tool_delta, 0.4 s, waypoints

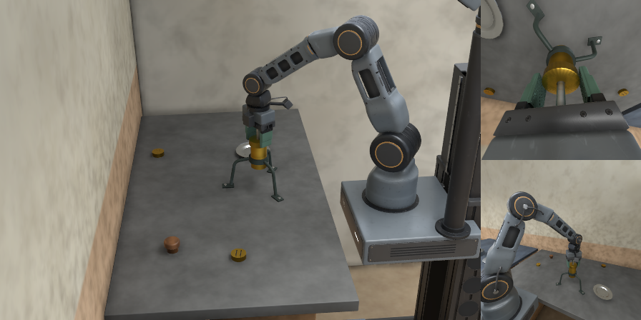R 32 903 1733, 0 100 0, 60 0 -80, 58. Base. Camera 1069, -1 49 87, 100 3 0

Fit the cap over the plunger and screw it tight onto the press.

R501501500500500502510 B500500500
